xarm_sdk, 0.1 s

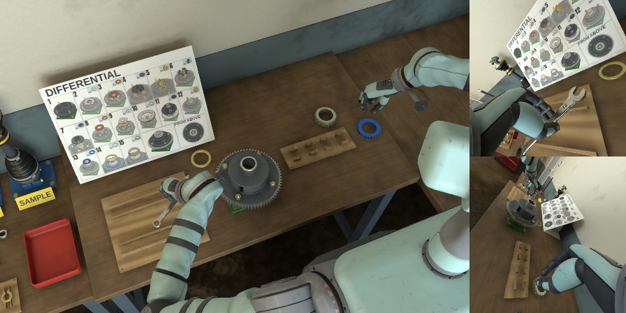R 474 -229 203, 0 0 -100, 58 82 0, 0, tips 12 30 105, 13 48 106, 5 37 63. L 471 324 103, 5 3 -100, -81 -59 -6, 10, tips 12 -28 104, 17 -50 105, 3 -51 105. Base. Camera -87 366 1180, 49 -18 -85, -37 -93 -1
right.set_servo_cartesian([473.6, -229.2, 203.2, 179.9, 0.0, 144.7])
right.set_gripper_position(0)
right.move_thumb(12.5, 30.1, 104.7)
right.move_index(13.3, 48.0, 105.5)
right.move_middle(4.9, 37.0, 62.6)
left.set_servo_cartesian([470.9, 323.7, 102.8, -176.7, -0.3, -53.8])
left.set_gripper_position(103)
left.move_thumb(12.5, -28.0, 103.9)
left.move_index(17.3, -50.1, 105.3)
left.move_middle(3.3, -50.7, 105.1)
base.move(0.0, 0.0, 0.0)

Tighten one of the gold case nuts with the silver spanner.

right.set_servo_cartesian([473.2, -229.3, 203.4, 179.8, 0.0, 144.7])
right.move_thumb(12.8, 30.6, 104.2)
right.move_index(13.1, 47.8, 105.4)
right.move_middle(4.9, 36.9, 63.1)
left.set_servo_cartesian([502.4, 289.3, 104.2, -176.7, -0.8, -69.3])
left.set_gripper_position(0)
left.move_thumb(13.0, -35.7, 101.5)
left.move_index(17.0, -44.5, 103.3)
left.move_middle(3.4, -48.3, 104.1)
base.move(0.0, 0.1, 0.0)
